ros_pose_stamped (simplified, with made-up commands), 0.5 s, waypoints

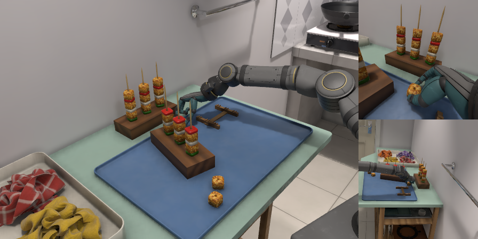R 663 176 26, -17 56 -81, 96 29 0, 15, tips 13 20 104, 13 57 105, 5 37 59. Base. Camera -141 634 578, 75 -42 -51, -51 -86 -5
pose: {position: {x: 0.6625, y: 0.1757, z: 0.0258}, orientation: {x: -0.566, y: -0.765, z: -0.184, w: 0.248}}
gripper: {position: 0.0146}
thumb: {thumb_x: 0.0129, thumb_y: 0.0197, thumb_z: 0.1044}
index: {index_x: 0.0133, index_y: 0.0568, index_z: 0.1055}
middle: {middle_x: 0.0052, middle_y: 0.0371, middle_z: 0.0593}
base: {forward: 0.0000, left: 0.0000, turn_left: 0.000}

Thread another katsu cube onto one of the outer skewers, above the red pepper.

pose: {position: {x: 0.6539, y: 0.1808, z: 0.0758}, orientation: {x: -0.566, y: -0.764, z: -0.185, w: 0.247}}
gripper: {position: 0.0000}
thumb: {thumb_x: 0.0130, thumb_y: 0.0264, thumb_z: 0.1035}
index: {index_x: 0.0138, index_y: 0.0507, index_z: 0.1044}
middle: {middle_x: 0.0052, middle_y: 0.0372, middle_z: 0.0555}
base: {forward: 0.0000, left: 0.0002, turn_left: 0.000}
